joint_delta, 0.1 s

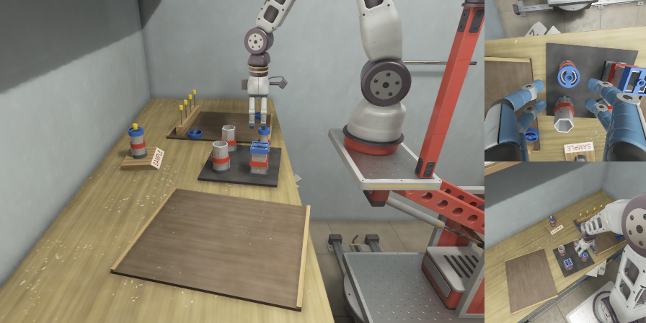R joints 17 15 136 1 29 -105, 613 -106 136, -1 1 -100, 6 100 1, 65, tips 19 -40 146, 18 40 146, -18 40 146, -18 -40 146. Torso joints 441. Base. Camera 672 915 531, -1 -88 -48, -100 0 1

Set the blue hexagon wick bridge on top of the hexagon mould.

R577521472488506413501t500500500i500501500m500500500r500500500 B500500500
